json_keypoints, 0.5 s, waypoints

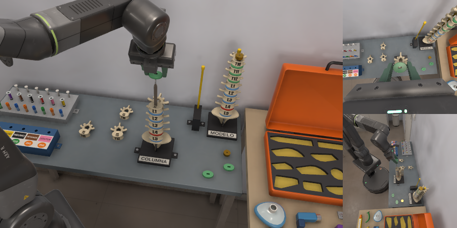R 519 67 387, 32 28 -90, 66 -76 0, 40. Base. Camera 110 -445 903, 47 50 -72, 75 -66 3
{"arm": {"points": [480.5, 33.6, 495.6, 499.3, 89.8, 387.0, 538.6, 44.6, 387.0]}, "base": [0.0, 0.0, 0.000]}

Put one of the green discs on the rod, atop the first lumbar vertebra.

{"arm": {"points": [473.0, 28.2, 433.3, 500.4, 88.5, 329.5, 536.3, 46.4, 329.2]}, "base": [0.1, -0.1, 0.000]}
